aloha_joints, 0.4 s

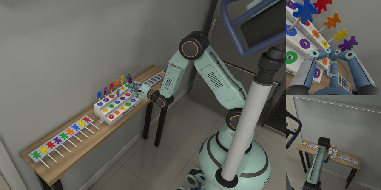R joints -8 38 129 11 -72 60, 587 44 128, 98 -3 -20, 7 -88 46, 1, tips 0 -7 146, -7 -2 133, -8 7 146. Torso joints 291. Base. Camera -58 828 908, 44 -63 -64, -77 -63 9
[-0.141, 0.659, 2.254, 0.183, -1.260, 1.040, 0.01, 0.000, -0.007, 0.146, -0.007, -0.002, 0.133, -0.008, 0.007, 0.146, 0.291, 0.000, 0.000, 0.000]

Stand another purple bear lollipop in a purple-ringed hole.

[-0.228, 0.825, 2.158, 0.189, -1.532, 1.085, 0.00, 0.000, 0.005, 0.139, -0.006, -0.004, 0.134, 0.002, -0.002, 0.138, 0.291, 0.000, 0.000, 0.000]
